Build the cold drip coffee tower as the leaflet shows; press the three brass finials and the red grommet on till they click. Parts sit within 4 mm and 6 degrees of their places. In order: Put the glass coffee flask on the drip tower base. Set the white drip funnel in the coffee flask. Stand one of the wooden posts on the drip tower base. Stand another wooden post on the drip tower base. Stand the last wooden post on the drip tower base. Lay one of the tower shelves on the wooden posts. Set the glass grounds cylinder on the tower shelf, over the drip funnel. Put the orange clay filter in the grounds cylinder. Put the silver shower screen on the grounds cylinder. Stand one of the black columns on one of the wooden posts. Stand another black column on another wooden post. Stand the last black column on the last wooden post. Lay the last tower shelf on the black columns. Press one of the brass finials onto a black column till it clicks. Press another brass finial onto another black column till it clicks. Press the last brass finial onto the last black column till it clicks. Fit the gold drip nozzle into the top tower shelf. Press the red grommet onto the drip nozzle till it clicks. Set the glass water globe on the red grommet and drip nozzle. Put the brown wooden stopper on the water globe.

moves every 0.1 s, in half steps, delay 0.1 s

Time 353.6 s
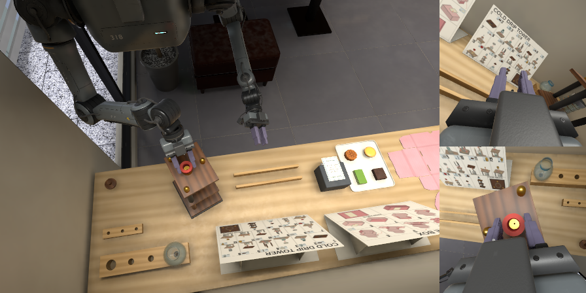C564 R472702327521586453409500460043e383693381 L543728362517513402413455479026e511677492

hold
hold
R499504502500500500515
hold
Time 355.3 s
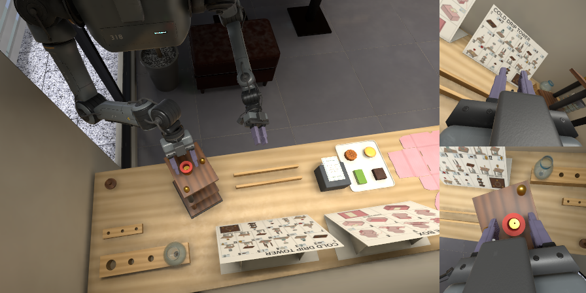C564 R472703327520587454409500460058e384693382 L543728362517513402413455479026e511677492

R500488500
R500464500
R498444485498500499500
R492436458496500499500
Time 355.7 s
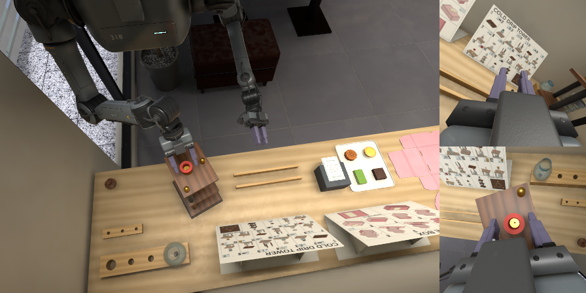C564 R472698327521586454409500460058e385693382 L543728362517513402413455479026e511677492

R486456431492500498510
R482494411489500495500
R478528403485500493500
R478546403485500495500
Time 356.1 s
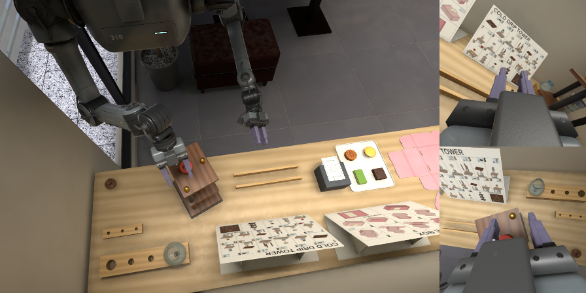C564 R468692310523583449409501460058e388691378 L543728362517513402413455479026e511677492

R479554406487500496500
R482560411489500495500
R482566415491500495500
R481570419493500496500
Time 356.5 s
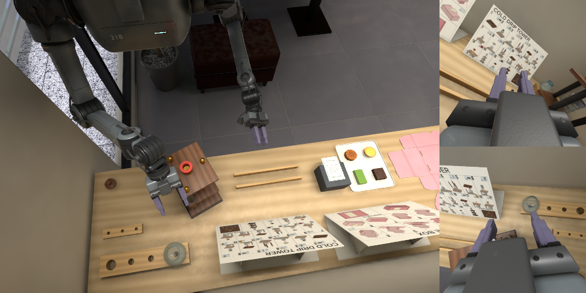C564 R464704290526577442409500459068e383690376 L543728362517513402413455479026e511677492

R482574421493500496500
R484578424492500498500
R483580428490500497500
R485582433491500495500
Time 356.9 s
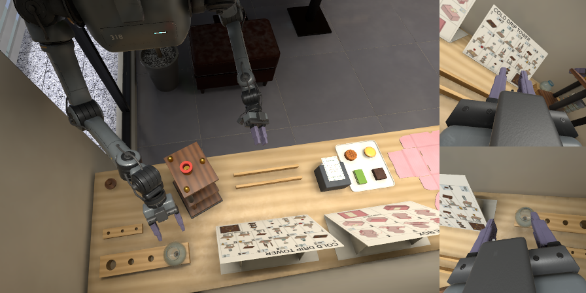C564 R460720273527574438409500460068e382688372 L543728362517513402413455479026e511677492

R486588443493500496500
R491592455
R492584470
R496568484
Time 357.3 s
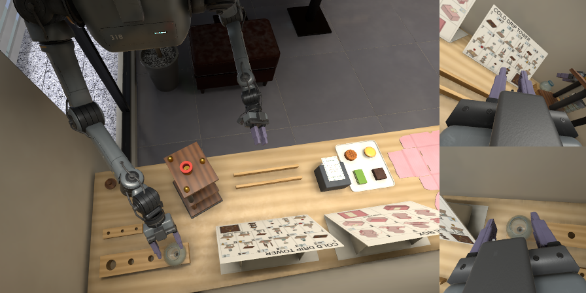C564 R457739261529571435408500460068e385685367 L543728362517513402413455479026e511677492

R497544495
R498518499
R500504500
hold
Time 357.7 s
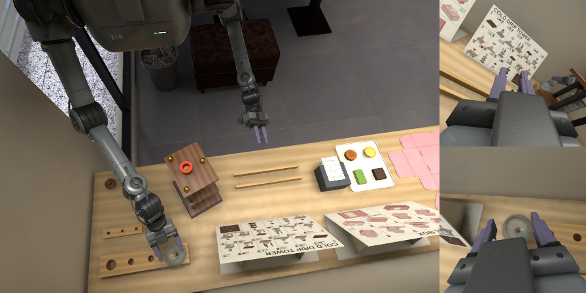C564 R457747260529570435409500459068e389683365 L543728362517513402413455479026e511677492

hold
R498520499
R498540499
R500544500
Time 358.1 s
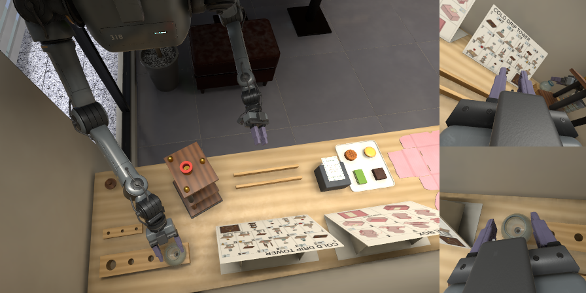C564 R457750260529570435409500460068e390682365 L543728362517513402413455479026e511677492

R500536500
R500520500
hold
hold
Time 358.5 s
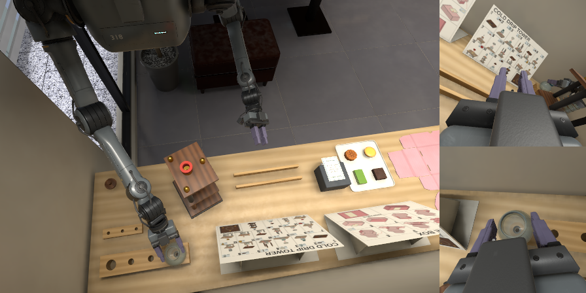C564 R457756260529570435409500460068e394680363 L543728362517513402413455479026e511677492

R499500502502500501470
hold
R500500500500500500500
hold
hold
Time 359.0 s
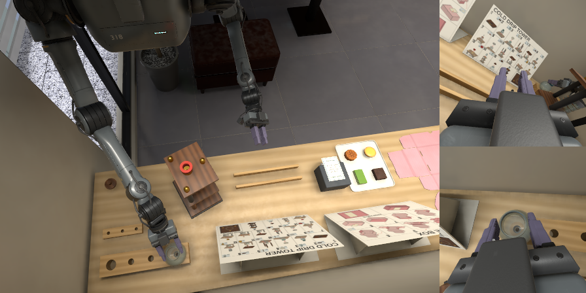C564 R457756260529571435409500460049e394680363 L543728362517513402413455479026e511677492

hold
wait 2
R500478500
R500454500
R500440500e465512504
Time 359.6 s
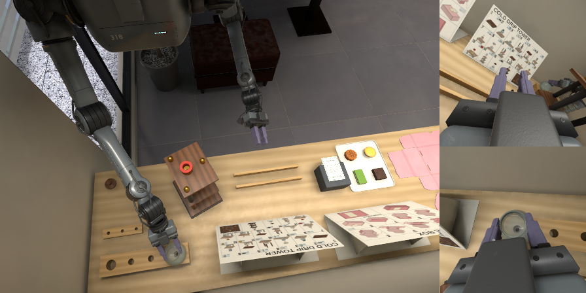C564 R457754260529571435409500460048e393681364 L543728362517513402413455479026e511677492

R502434501
R507420504
R515406513
R523400520496500499500
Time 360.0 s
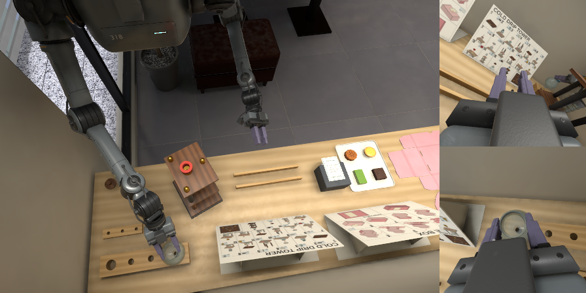C564 R458740261529571436409500459048e386683365 L543728362516513402413455479026e511677492

R530402524491498495500
R539406531486494491500
R544408534482490490500
R546410539480490490500
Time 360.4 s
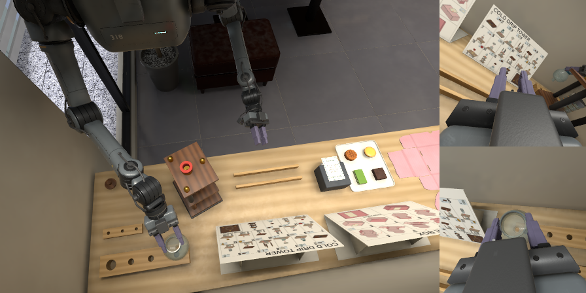C564 R464718266532566432409500458048e383686368 L543728362516513402413455479026e511677492

R548412542480492490500e483502501
R543414549482492490500
R538416554484492491500
R529418561487492494500
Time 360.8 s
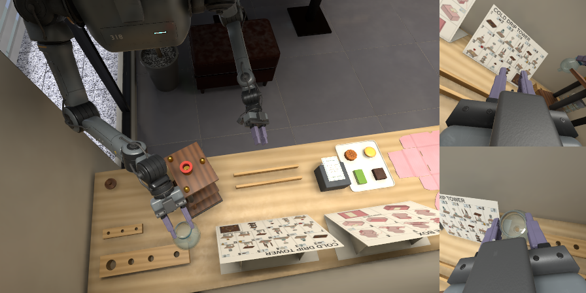C564 R474699276541553426413500451048e379687369 L543728362516513402413455479026e511677492

R521422567494492498500
R511428572503492503500
R503432578512492508500
R496436582515492511500
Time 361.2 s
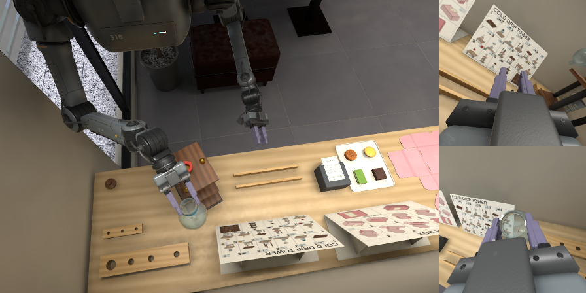C564 R478682291546550427416500446048e378687370 L543728362516513402413455479026e511677492

R489442584515492511500
R482448586517492512500
R479458590519490514500
R479476588517492512500
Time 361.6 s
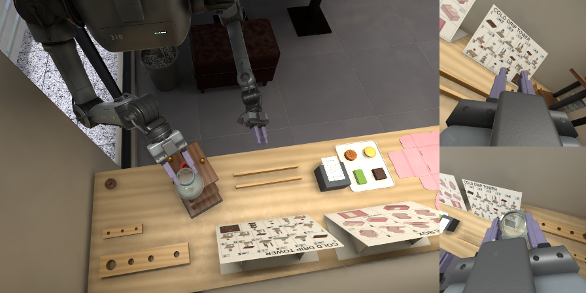C564 R476669310546562437419500441048e387690377 L543728362516513402413455479026e511677492

R480498580512496508500
R486522552506498506500
R494536525
R500526508
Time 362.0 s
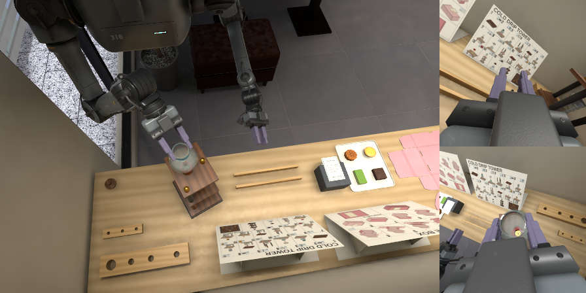C564 R472668326544570444422500438048e389693383 L543728362516513402413455479026e511677492

R499510502
hold
hold
R501506498
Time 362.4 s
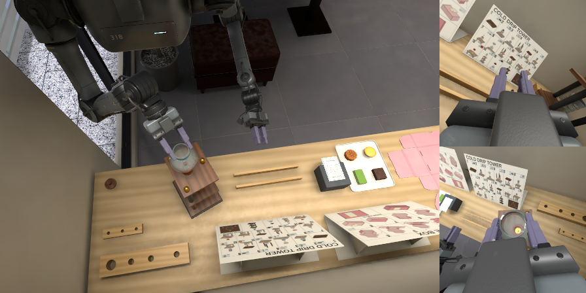C564 R472671327544571445422500438048e387694384 L543728362517513402413455479026e511677492

R499514497
R499520497
R500520500
R500512500
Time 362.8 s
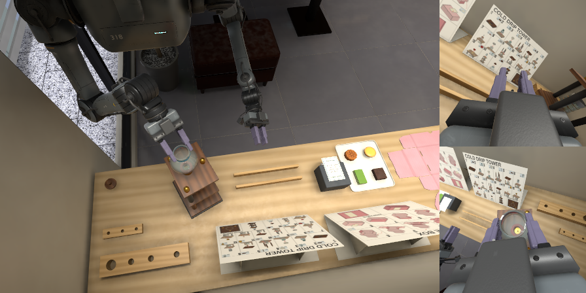C564 R472674327544571445422500438048e385694385 L543728362517513402413455479026e511677492

hold
hold
hold
R500514500
